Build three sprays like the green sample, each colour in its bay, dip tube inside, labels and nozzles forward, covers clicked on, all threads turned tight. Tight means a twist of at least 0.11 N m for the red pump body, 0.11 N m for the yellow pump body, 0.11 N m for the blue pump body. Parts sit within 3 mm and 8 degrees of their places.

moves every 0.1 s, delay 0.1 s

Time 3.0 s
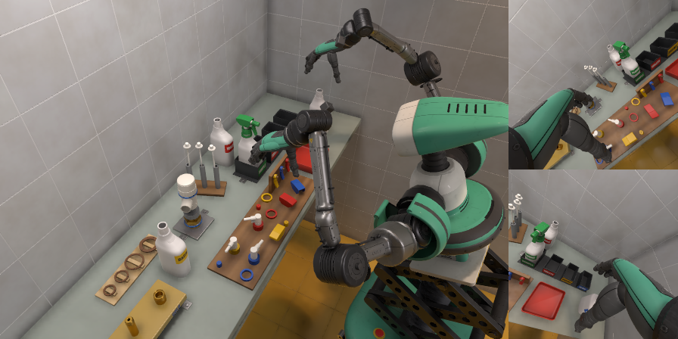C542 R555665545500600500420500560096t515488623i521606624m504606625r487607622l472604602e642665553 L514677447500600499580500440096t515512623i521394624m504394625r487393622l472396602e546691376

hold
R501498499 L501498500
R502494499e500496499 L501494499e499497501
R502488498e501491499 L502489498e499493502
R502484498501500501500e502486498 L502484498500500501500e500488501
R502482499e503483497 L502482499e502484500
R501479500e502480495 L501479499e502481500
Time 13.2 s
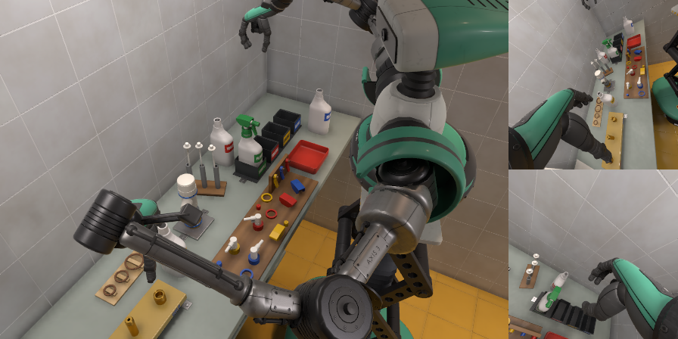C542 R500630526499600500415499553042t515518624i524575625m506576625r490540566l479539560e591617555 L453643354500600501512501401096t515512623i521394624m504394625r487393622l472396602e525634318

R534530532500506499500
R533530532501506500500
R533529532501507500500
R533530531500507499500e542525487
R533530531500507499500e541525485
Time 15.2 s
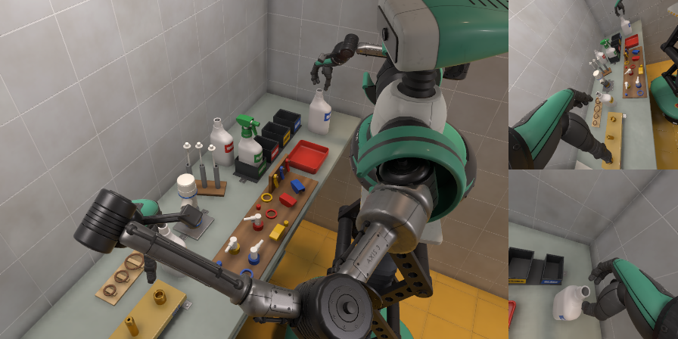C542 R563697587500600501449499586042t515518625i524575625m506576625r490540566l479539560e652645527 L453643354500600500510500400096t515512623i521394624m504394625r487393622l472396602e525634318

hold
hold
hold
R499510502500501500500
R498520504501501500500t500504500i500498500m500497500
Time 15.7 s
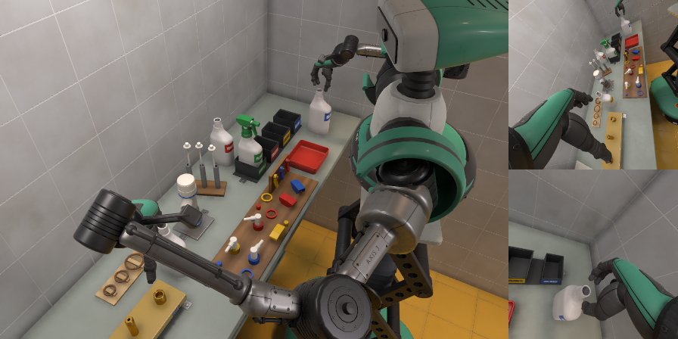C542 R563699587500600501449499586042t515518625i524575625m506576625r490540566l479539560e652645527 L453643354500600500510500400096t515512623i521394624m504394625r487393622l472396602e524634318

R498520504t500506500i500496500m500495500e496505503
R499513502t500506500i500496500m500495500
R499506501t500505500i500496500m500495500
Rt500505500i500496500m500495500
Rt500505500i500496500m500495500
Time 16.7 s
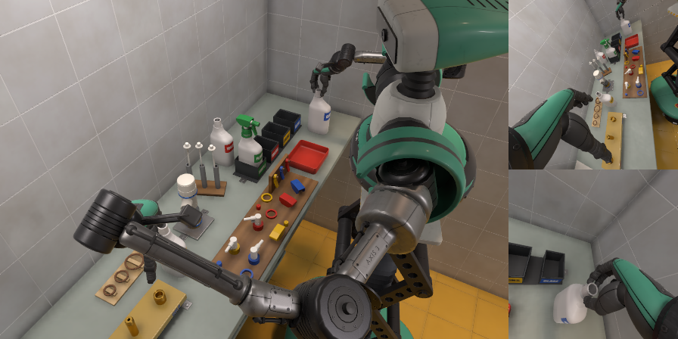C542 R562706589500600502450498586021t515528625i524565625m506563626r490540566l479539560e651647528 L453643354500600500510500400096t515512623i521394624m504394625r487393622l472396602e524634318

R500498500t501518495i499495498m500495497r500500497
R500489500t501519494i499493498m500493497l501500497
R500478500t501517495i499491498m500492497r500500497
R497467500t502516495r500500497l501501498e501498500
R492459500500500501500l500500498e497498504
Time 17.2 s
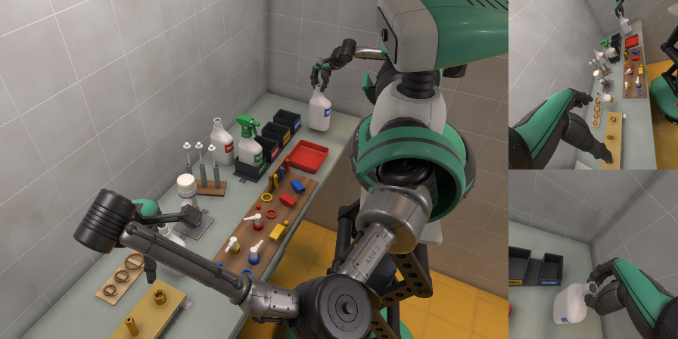C542 R562700589500600502450498586018t515532624i524566625m506563625r490540562l479539556e651645528 L453643354500600500510500400096t515512623i521394624m504394625r487393622l472396602e524634318

R481459502i498491497r500500497l500500498e489496514
R471465504e479494524
R460477506500499500500r500501497l500501498e471493530
R454489506e467490531
R454501506e464489529
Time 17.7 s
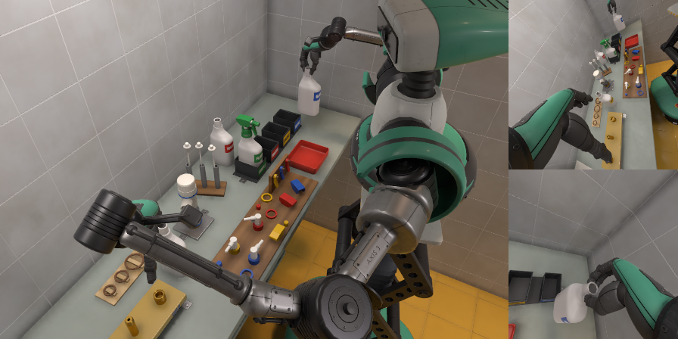C542 R551684590498600502449497586018t515532624i524566625m506563625r491540559l479540554e644643537 L453643354500600500510500400096t515512623i521394624m504394625r487393622l472396602e524634318

R457506505501500500500r499501498l500501498e467489524
R466510504501500501500
R477511503
R489507501r500502499
hold
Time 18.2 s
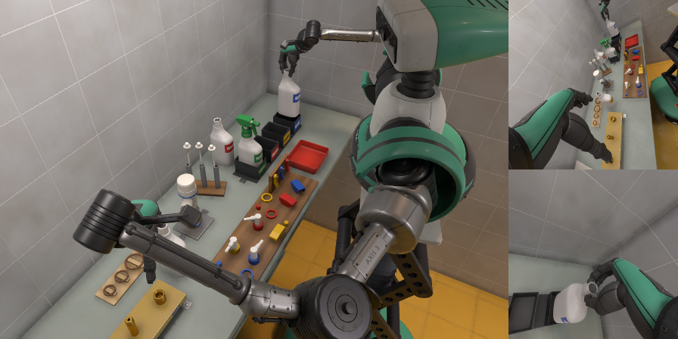C542 R530687593498600502449497586018t515532624i524566625m506563625r490542556l478541551e628638549 L453644354500600500510500400096t515512623i521394624m504394625r487393622l472396602e524634318

hold
hold
R501501499501499500500
R501503498502498499500
R501508498
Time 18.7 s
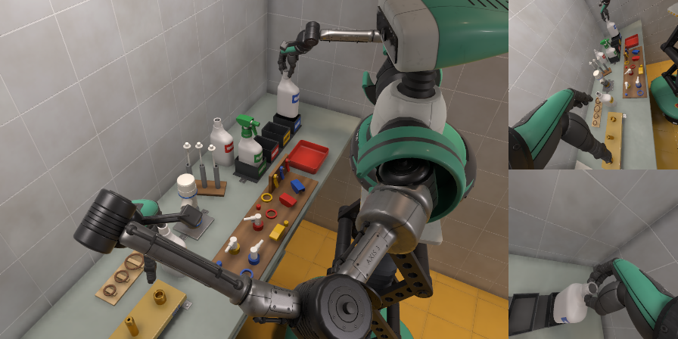C542 R530688593498600504448496585018t515532624i524566625m506563625r490543556l478541551e627637549 L453643354500600500510500400096t515512623i521394624m504394625r487393622l472396602e524634318

R500514499501500500500
R500521500
R500526500
R500528500
R500527500e495501502
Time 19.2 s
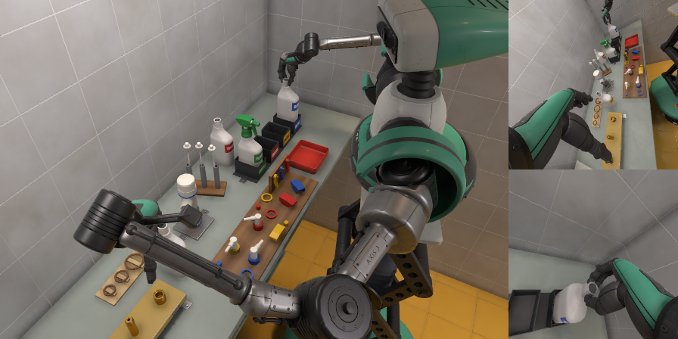C542 R530698592498600505448495585018t515532624i524566625m506563625r490543556l478541551e627637549 L453643354500600500510500400096t515512623i521394624m504394625r487393622l472396602e524634318

R500519500e497503501
R500510500
R501504500
hold
hold
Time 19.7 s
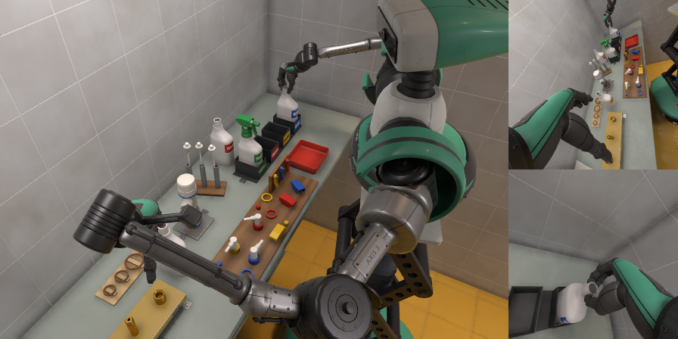C542 R530706592498600505448495585018t515532624i524566625m506563625r490543556l478541551e625637550 L453643354500600500510500400096t515512623i521394624m504394625r487393622l472396602e524634318

hold
R500500500t501512497i499493498m500494498
R499501500t500504499i500498499m500498499
Rt500499500i500501500m500501500
R500498500t500499500
R501489500t500499500i500502500m500502500
R500478498t500501500i499500500m500500499
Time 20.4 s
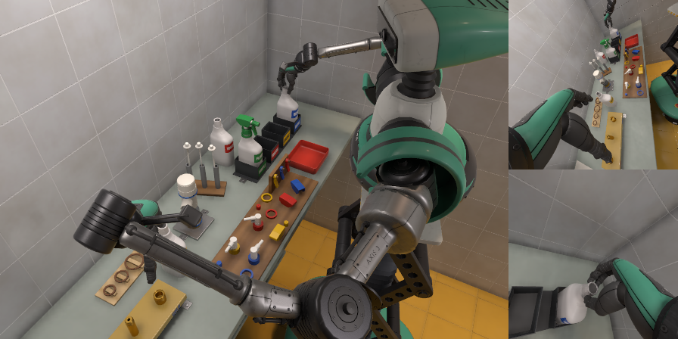C542 R530706592498600505448495585021t515530624i524567625m506564625r490543556l478541551e625637550 L453643354500600500510500400096t515512623i521394624m504394625r487393622l472396602e524634318

R494473493t500497500i500503500m500503500
R486474487t500490500i500508500m500509500r500498504l500500502
R474477479t500489500m500510500l500499503
R465479473i500504500m500507500r500498507l501498506
R461483469500499500500i500501500
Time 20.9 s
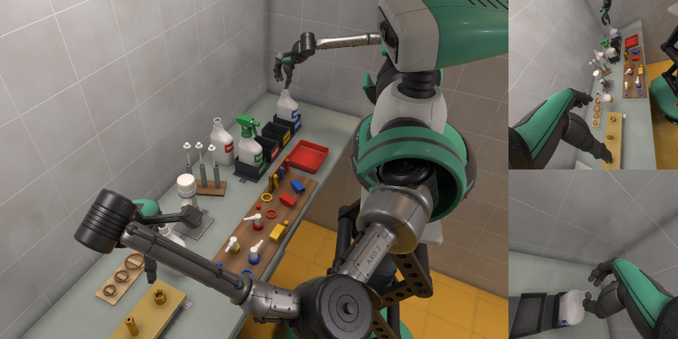C542 R524693587498600505448495585037t515522625i524574625m506572625r490541559l478541553e623636551 L453643354500600500510500400096t515512623i521394624m504394625r487393622l472396602e524634318

R460486468500496500500l500500503
R460490467500491499500r500500502l500500502
R460492467499486499500r500500502l500500502
R459496467499483499500r500500502
R459499468499482500500r500500502e466489503
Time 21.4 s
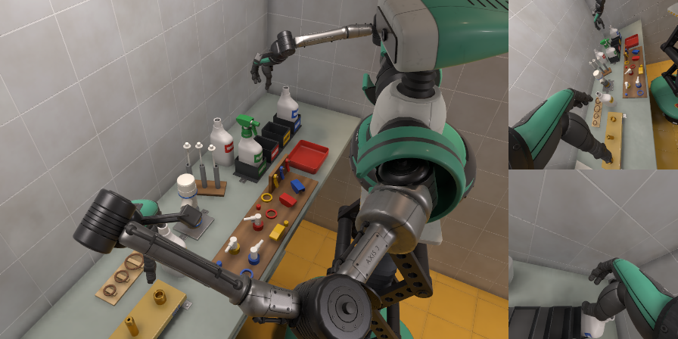C542 R503687570499600504438496578042t515518624i524575625m506575625r490541564l479540558e605630556 L453644354500600500510500400096t515512623i521394624m504394625r487393622l472396602e524634318

R459501468499482500500e465488500 Le501499499
R459503468500482500500e464488498
R460507468500483500500
R460509468499483500500
R462514470499483500500
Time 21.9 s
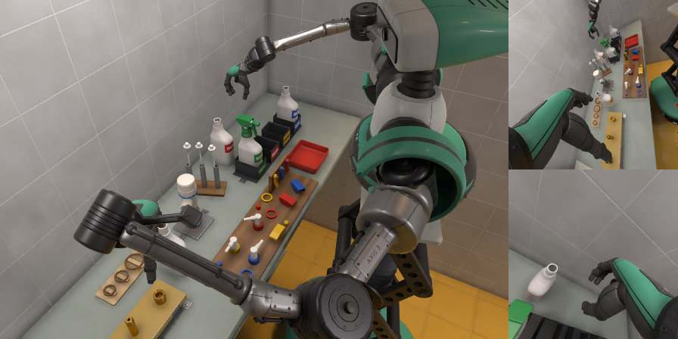C542 R483688555499600503417497556042t515518624i524575625m506575625r490541566l479540559e585624556 L453644354500600500510500400096t515512623i521394624m504394625r487393622l472396602e525633317

R465517473499484501500
R474519479499487501500
R483518487500490501500
R492511494
hold
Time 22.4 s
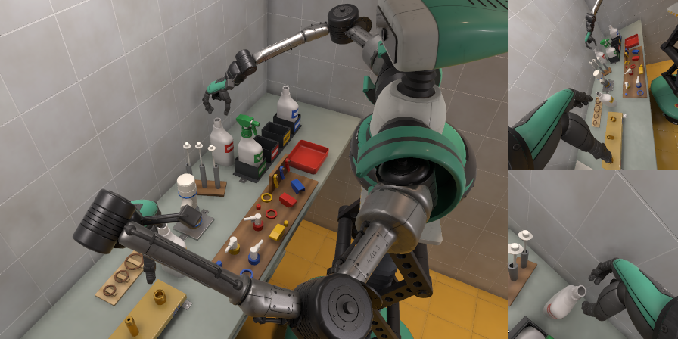C542 R465697540499600501405498530042t515518624i524575625m506575625r490541566l479540559e569625552 L453644354500600500510500400096t515512623i521394624m504394625r487393622l472396602e525633317

R501500500
hold
R501502500
R500511500499499500500
R500520499t500503500i500498500m500498500
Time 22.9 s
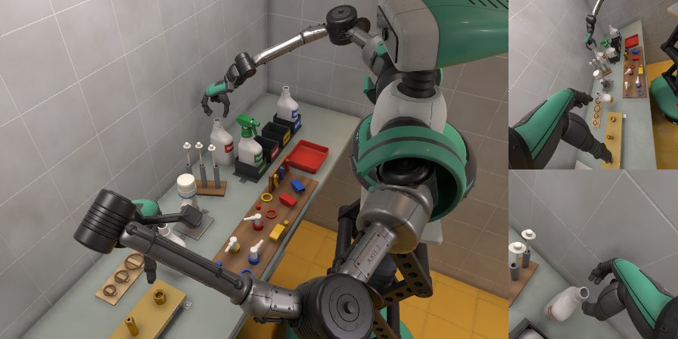C542 R464698540498600502404498529042t515518624i524575625m506575625r490541566l479540559e568625551 L453643354500600500510500400096t515512623i521394624m504394625r487393622l472396602e525633317

R501520499499500500500t500505500i500496500m500495500
R500513500t500505500i500496500
R500506500t500505500i500496500m500495500
Rt500504500i500496500m500495500
Rt500504500i500496500m500495500
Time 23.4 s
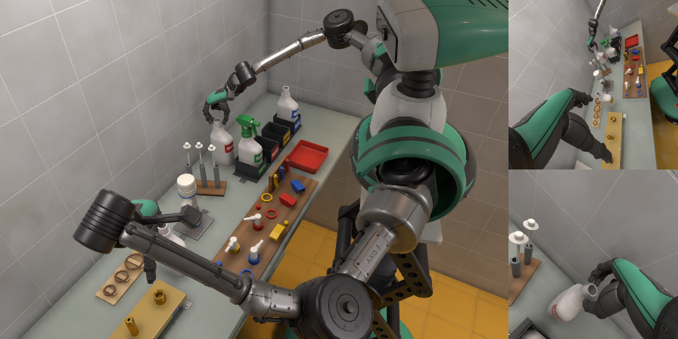C542 R464706539498600500404498529032t515524624i524571625m506570625r490541566l479540559e567628551 L453643354500600500510500400096t515512623i521394624m504394625r487393622l472396602e525633317

Rt500504500i500496500m500495500
Rt500505500i500496500m500495500
Rt500505500i500496500m500495500
Rt500499500i500496500m500501500
Ri500495500
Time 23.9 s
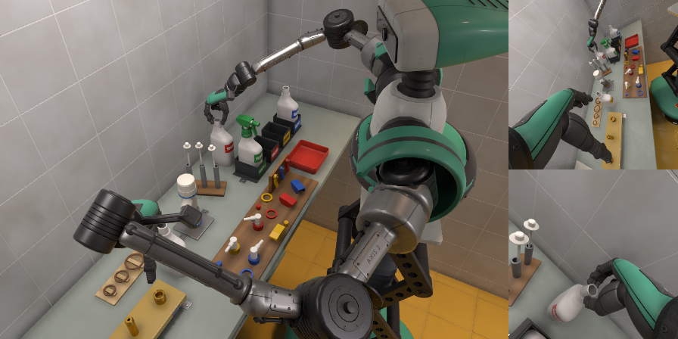C542 R464706539498600500404498529021t515528625i524565625m506564625r490541566l479540559e567628551 L453643354500600500510500400096t515512623i521394624m504394625r487393622l472396602e525633317

R501498500t500507499i500499500m500497499e500496500
R501488501t501515497i499497499m500493498r500500497l500500498
R501474501
R506460505500499500500t501513496i499495498m500493498r500500497l501500497
R514452510i499494498r500500497
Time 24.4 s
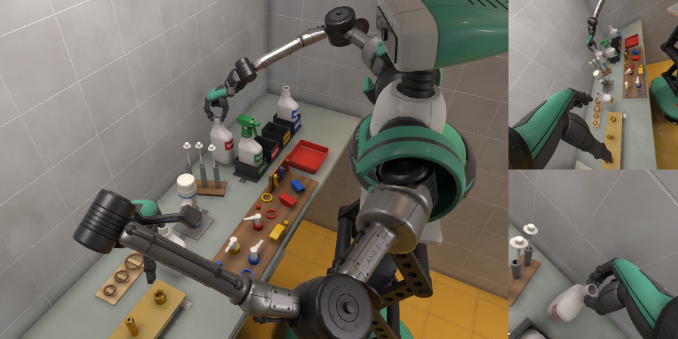C542 R464701539498600500404498529019t515530625i524564626m506564626r490541564l478540558e568626551 L453644354500600500510500400096t515512623i521394624m504394625r487393622l472396602e525633317

R522451516499499500500t501513496i499493498m499492497r500500497l501501498
R528455520499499499500t501515496i499493498m499491497r500500497l500500498
R533460523500498499500t501517495i499492498m499491496r500500497l500500498
R538465523i499492497m500491496l500500498
R544471521499499500500r500501497l500501498
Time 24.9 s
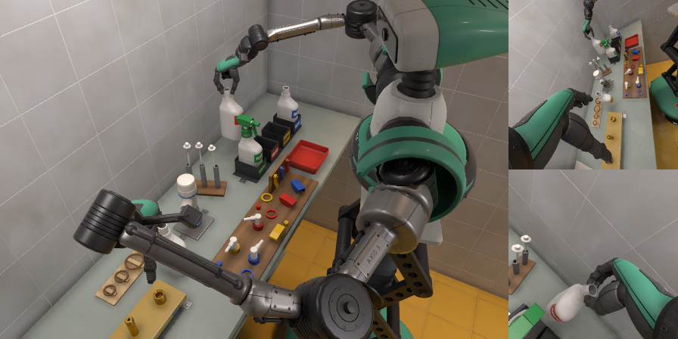C542 R476677548498600500404498527018t516530625i524563625m506563626r490540560l479540554e585623556 L453643354500600500510500400096t515512623i521394624m504394625r487393622l472396602e525633317

R548479517499499500500l500501498
R547495507500498499500
R541511495t501518494r499501499l500501499
R529529485500499499500
R516540479499499499500
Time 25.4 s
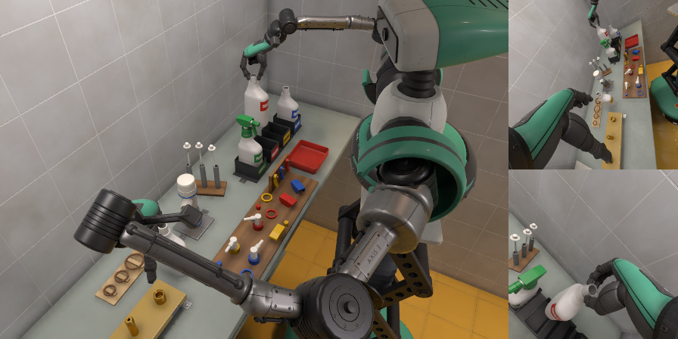C542 R499671553497600500403498524018t516530625i524563625m506562625r490541557l478541552e609630555 L453643354500600500510500400096t515512623i521394624m504394625r487393622l472396602e525633317

R506540483r500501499
R501531490
R500518496500499500500
hold
hold
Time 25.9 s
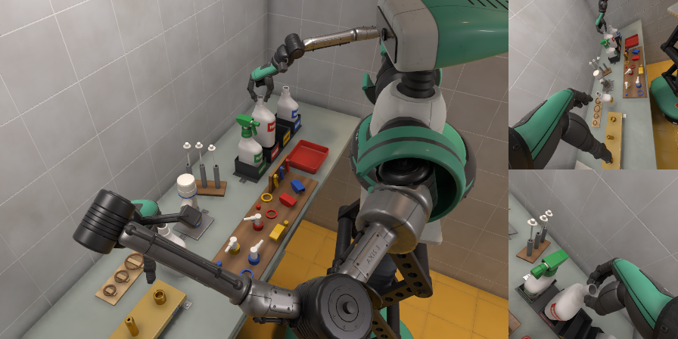C542 R503687546498600499403498523017t516530624i524563625m506563625r490543556l478542551e612632555 L453644354500600500510500400096t515512623i521394624m504394625r487393622l472396602e525633317

R501499500
hold
hold
R500499500502500500500
R500498500505500499500
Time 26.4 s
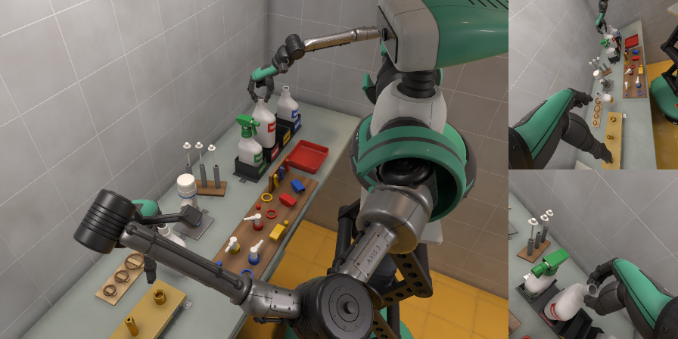C542 R504688546498600499403498523017t516530624i524563625m506563625r490543556l478542551e612632555 L453643354500600500510500400096t515512623i521394624m504394625r487393622l472396602e525633317

hold
hold
hold
R499500500501499500500
R499501499502499500500
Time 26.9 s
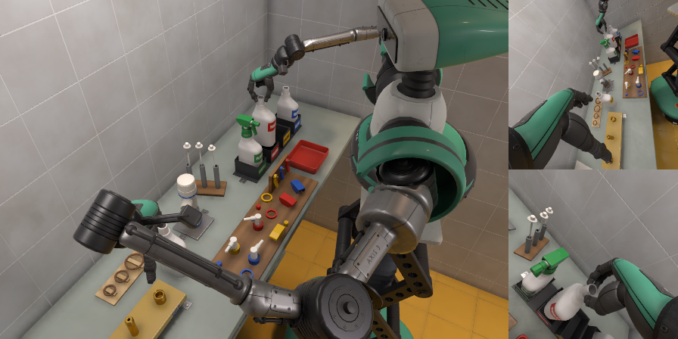C542 R504687546499600504403498523017t516530624i524563625m506563625r490543556l478542551e612632555 L453643354500600500510500400096t515512623i521394624m504394625r487393622l472396602e525633317

R500507499
R500514500
R500521500
R500526500
R500528500
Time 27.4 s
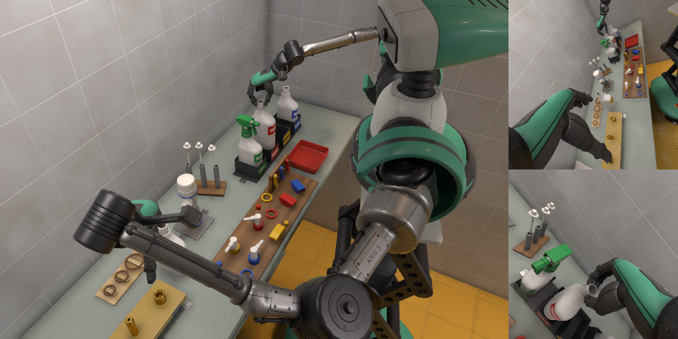C542 R503691546499600505402498522017t516530624i524563625m506563625r490543556l478542551e611632555 L453643354500600500510500400096t515512623i521394624m504394625r487393622l472396602e525633317

R500527500
R500519500
R500511500
hold
hold
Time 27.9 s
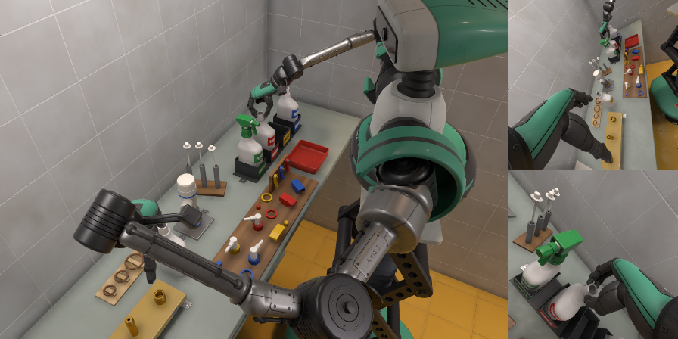C542 R503705546499600505402498522017t516530624i524563625m506563625r490543556l478542551e608632556 L453643354500600500510500400096t515512623i521394624m504394625r487393622l472396602e525633317

hold
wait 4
Rt500509498i499496499m500495498
R500500500t500499500i500499500m500499500
Ri500501500m500501500
R500498500
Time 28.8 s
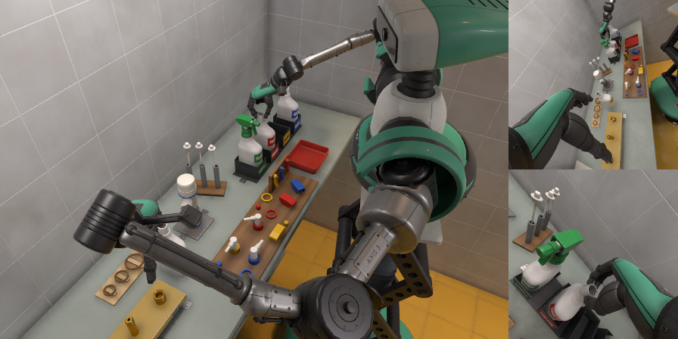C542 R503705546499600505402498522020t515528625i524564625m506563626r490543556l478542551e608632556 L453643354500600500510500400096t515512623i521394624m504394625r487393622l472396602e525633317

R500486499t500501500i500501500
R500472497t500499500i500501500m500501500
R497461490t500493500i500508500m500508500r500499502l500499501
R492456482t500488499i500512500m500513499r500497503l500500503
R486458471t500491499i500509500m500509499r500498506l500499504
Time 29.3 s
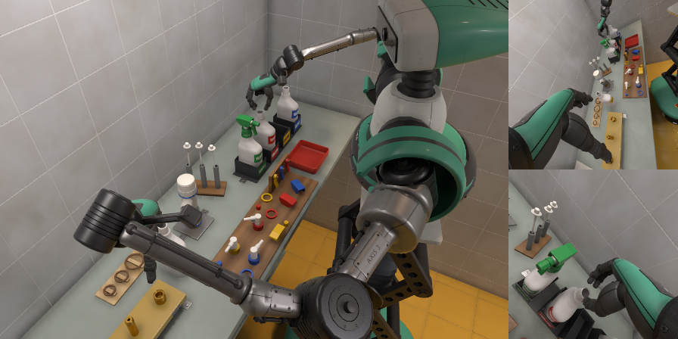C542 R502692544499600505402498522030t515524625i524569625m506569626r490542557l478541552e609631555 L453643354500600500510500400096t515512623i521394624m504394625r487393622l472396602e525633317

R481465462499500500500t500496500i500503500m500504500r500499504
R477473457r500500503l501498504e463484502 Le500500499
R476479454r500500502
R475483453r500500502l501499503
R475488451r500500502
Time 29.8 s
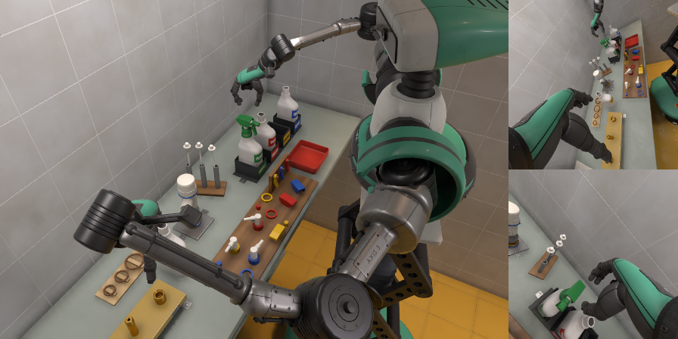C542 R491677522499600505402498522042t515518625i524575625m506576625r490540563l479539558e594625556 L453644354500600500510500400096t515512623i521394624m504394625r487393622l472396602e525633317

R474491451r500500502l500500502
R474494450r500500502e449481483
R474496450499500500500e450484479
R474497450499500501500e452487475
R474500450e454491472
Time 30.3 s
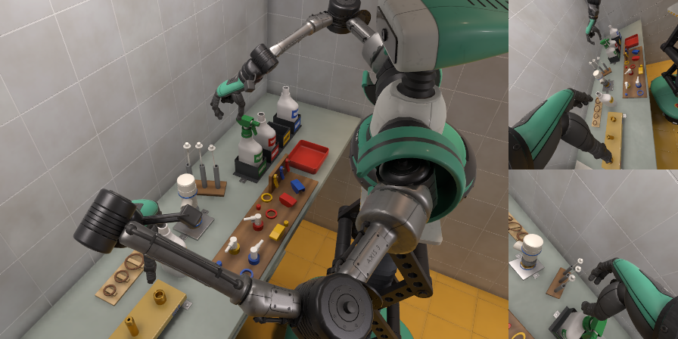C542 R477673496499600504402498522042t515518625i524575625m506576625r490540566l478539560e567615549 L453643354500600500510500400096t515512623i521394624m504394625r487393622l472396602e525633317

R474502451e456495469
R474504451e458497465
R474505451499500501500e461498462
R474506451
R474507451
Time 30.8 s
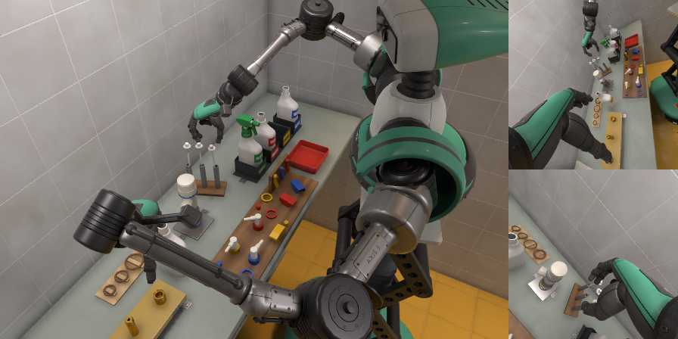C542 R463675469499600503403498522042t515518625i524575625m506576625r490540566l478539560e543612532 L453643354500600500510500400096t515512623i521394624m504394625r487393622l472396602e525633317

R474510451
R474512452499500501500
R474513452
R475514453
R475517454
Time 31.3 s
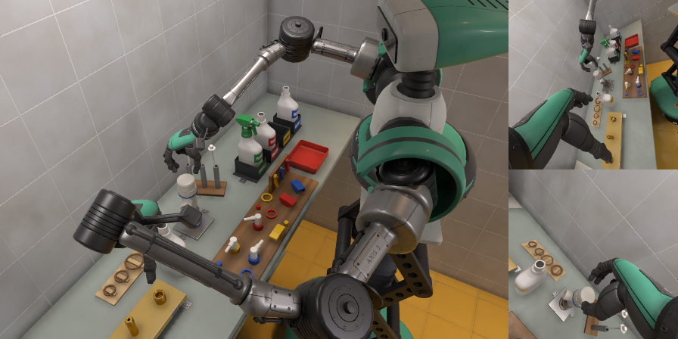C542 R451680446499600502403498522042t515518625i524575625m506576625r490540566l478539560e527617507 L453644354500600500510500400096t515512623i521394624m504394625r487393622l472396602e525633317

R474519454e490530447
R475521456499499502500e493540446
R478525461e500541446
R483526472e505530453
R489523483500500501500e507519464
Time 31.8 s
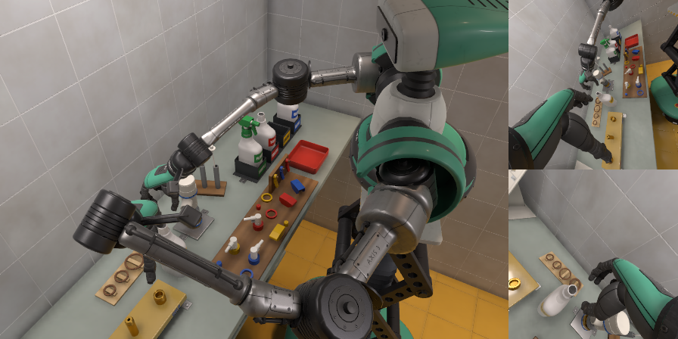C542 R437692420499600501402499522042t515518625i524575625m506576625r490540566l478539560e522633478 L453644354500600500510500400096t515512623i521394624m504394625r487393622l472396602e525633317

R494514493
hold
hold
hold
hold
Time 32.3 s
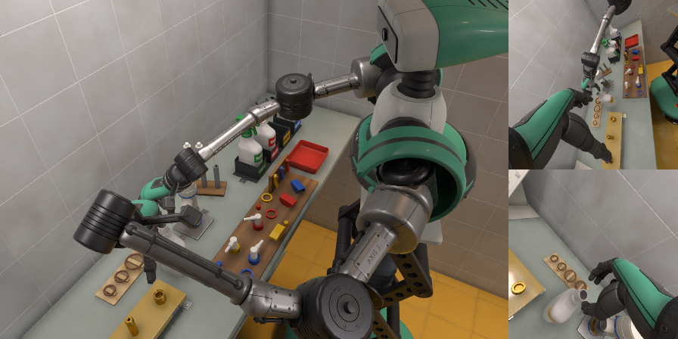C542 R435697417498600501402498522042t515518625i524575625m506576625r490540566l478539560e524638468 L453643354500600500510500400096t515512623i521394624m504394625r487393622l472396602e525633317

hold
R501512500
R501523500499500500500t500504500i500498500m500497500e503516497
R501524500t500506500i500496500m500495500e504516497
R501517500i500496500m500495500e503511497
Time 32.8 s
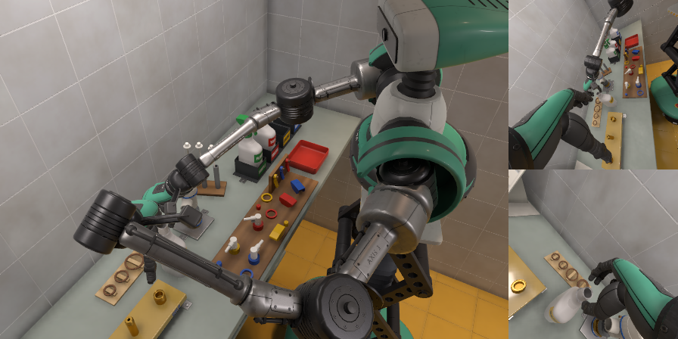C542 R435704417498600500402498522039t515520625i524574625m506574625r490540566l478539560e525641467 L453644354500600500510500400096t515512623i521394624m504394625r487393622l472396602e525633317

R501508500t500505500i500496500m500495500
Rt500505500i500496500m500495500
Rt500505500i500496500m500495500
Rt499505500i500496500m500495500
Rt499505500i500496500m500495500
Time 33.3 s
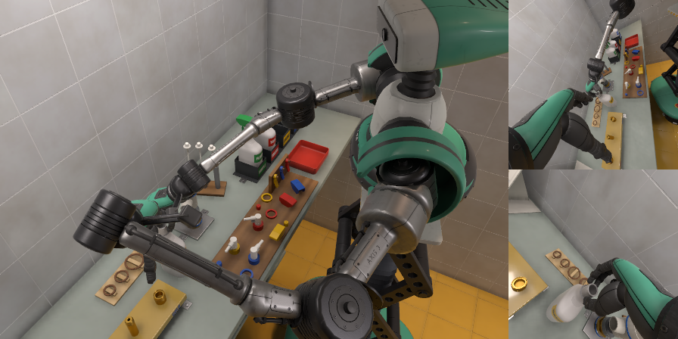C542 R436707417498600500402498522024t516528625i524567625m506566625r490540566l478539560e526644466 L453643354500600500510500400096t515512623i521394624m504394625r487393622l472396602e525633317

Rt500505500i500496500m500495500
Rt500500499i500496500m500500499
Rt500504499i499500500m500498499
R500498501t501511497i499498499m500495498r500500499l500500499
R501488501t501517495i499495498m500492497r500500497l501500497
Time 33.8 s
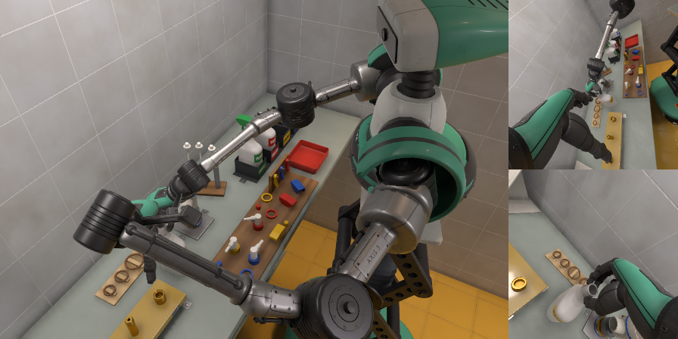C542 R436707417498600500402498522021t515528625i524564625m506564625r490540566l478539560e526644466 L453644354500600500510500400096t515512623i521394624m504394625r487393622l472396602e525633317

R505476502t501515496
R515467507r500500497l501501497
R526463512i499494498r500500497l501500497
R534462517t501516495i499493498m499492497l500500498
R538463520t501518495i499492498m499491497r500500497l500500498
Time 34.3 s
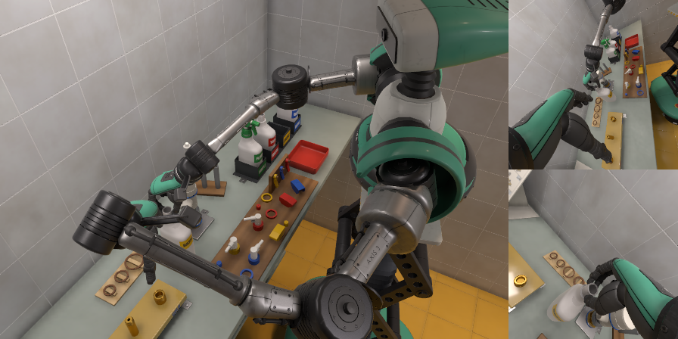C542 R441694419497600500402497522018t515531625i524564625m507563625r490540562l479540556e523638479 L453644354500600501510501400096t515512623i521394624m504394625r487393622l472396602e525633317

R539465522t501518494l500500498
R539467524i498492498r500501497l500501498
R539469526m500490496l500501498e509489541
R538470528500501498500
R537471530r499501499l500501498
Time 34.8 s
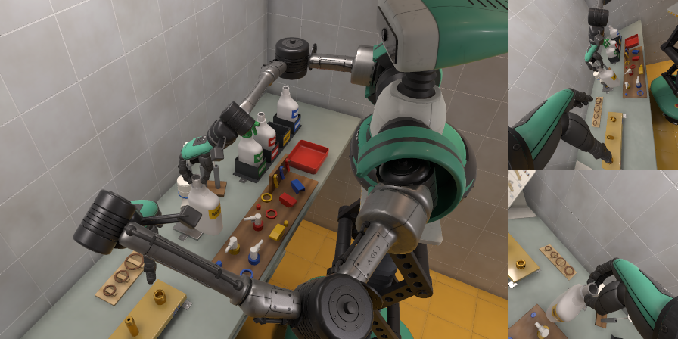C542 R463675432497600500402497522018t515531624i524564625m506563626r490540557l478541552e525629504 L453644354500600501510501400096t515512623i521394624m504394625r487393622l472396602e525633317

R537472532
R537474534
R537476535r500502499
R536478537
R534479539
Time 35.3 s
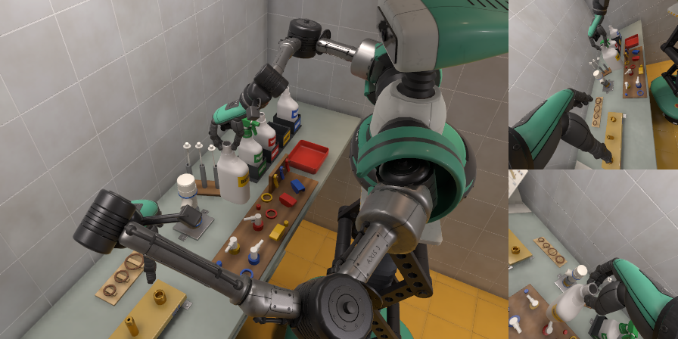C542 R483661450497600499403497523018t515531624i524564625m506563626r490542556l478541551e535623524 L453643354500600501510501400096t515512623i521394624m504394625r487393622l472396602e525633317

R533481542500501499500
R532483543
R530485545
R529487546
R527490548
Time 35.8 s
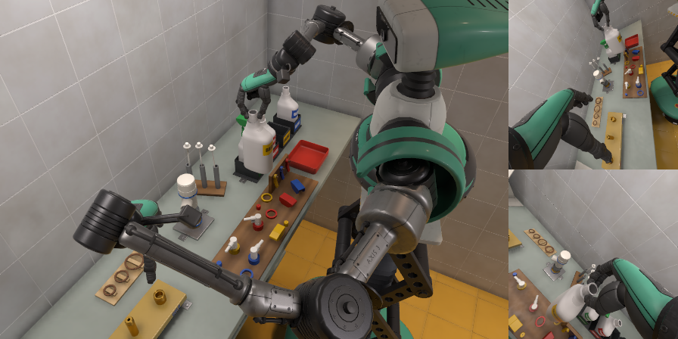C542 R499652472497600499403497523018t515531624i524564625m506563626r490543556l478541551e554621543 L453644354500600501510501400096t515512623i521394624m504394625r487393622l472396602e525633317

R525493549
R523495551
R521497552
R519500552
R517503552500501500500
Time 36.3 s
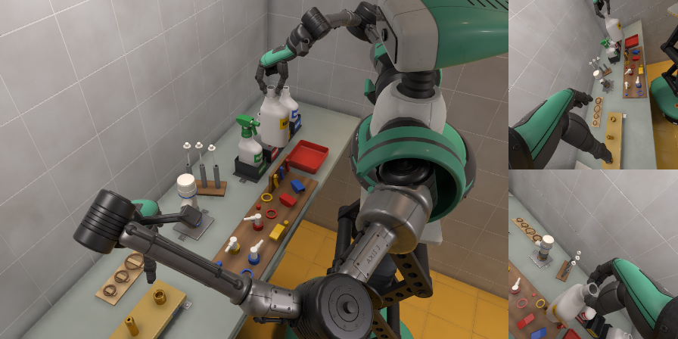C542 R512649499497600500403498523018t515531624i524564625m506563626r490543556l478541551e587625556 L453643354500600501510501400096t515512623i521394624m504394625r487393622l472396602e525633317

R514506553
R512508553
R509511553
R507515552t500517495
R505518552e529502489
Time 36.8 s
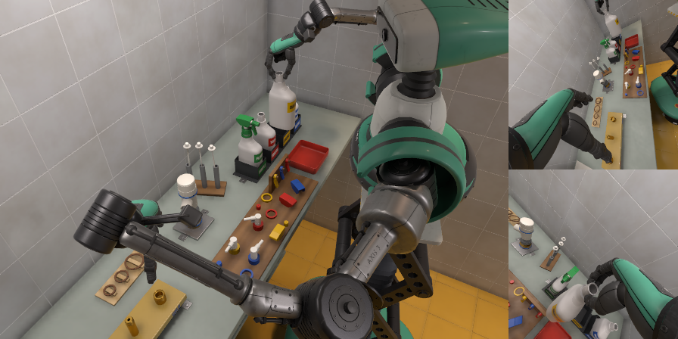C542 R519653527497600500403497524018t515531624i524564625m506563626r490543556l478541551e619627553 L453643354500600501510501400096t515512623i521394624m504394625r487393622l472396602e525633317

R503520551e522502491
R501524549500501500500e514502494
R500528547
R498531545
R497535542
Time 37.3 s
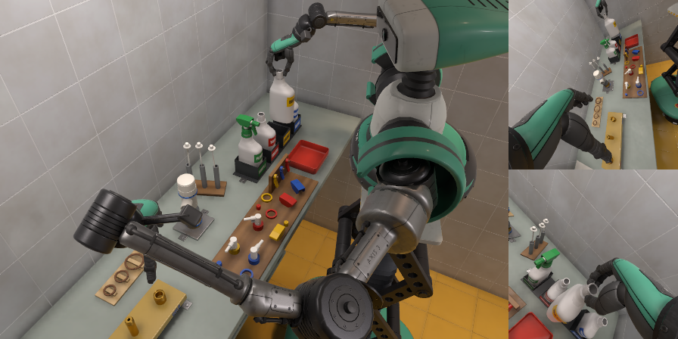C542 R520666553498600499403498525018t514531625i524564625m506563626r490543556l478541551e629627549 L453643354500600500510500400096t515512623i521394624m504394625r487393622l472396602e525633317

R496539536
R495540528
R496536518
R497529509
R499517502
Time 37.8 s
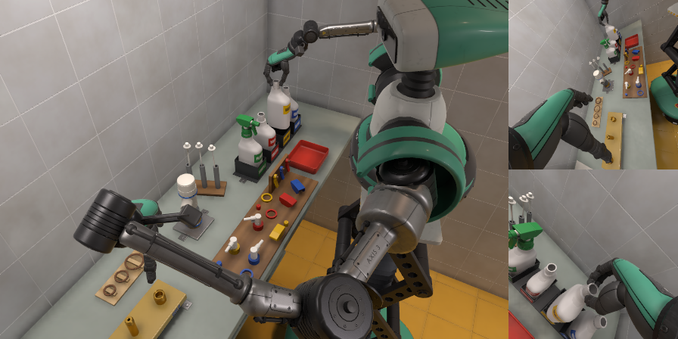C542 R518686569498600499403498525018t514531625i524564625m506563626r490543556l478541551e626627550 L453643354500600500510500400096t515512623i521394624m504394625r487393622l472396602e525633317

hold
hold
hold
R497497501501501501500
R495496502501501502500
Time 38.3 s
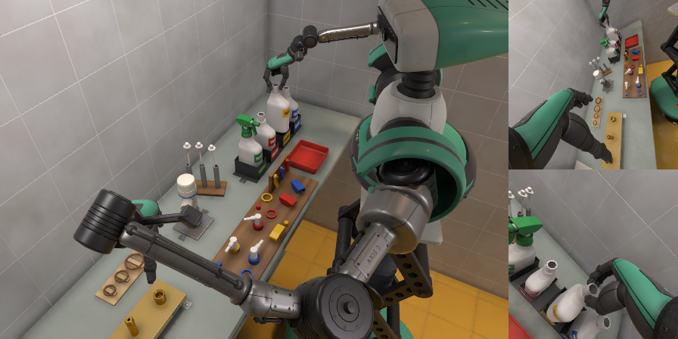C542 R518689569497600500403498525018t514531625i524564625m506563626r490543556l478541551e625627550 L453643354500600500510500400096t515512623i521394624m504394625r487393622l472396602e525633317

hold
R499498500
hold
hold
R500507500
